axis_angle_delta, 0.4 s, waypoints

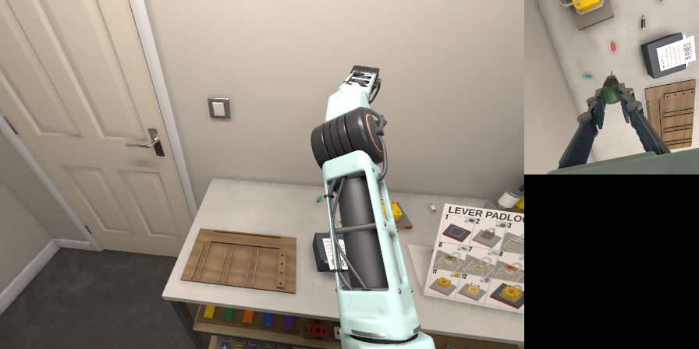R 687 -36 287, 0 1 -100, -100 -7 0, 24. Base. Camera 5 146 774, 77 10 -63, 13 -99 0

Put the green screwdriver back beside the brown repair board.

position: -2.8 3.8 -0.3; rotation: 0.05 0.08 -1.00 0.5; gripper: 0.0
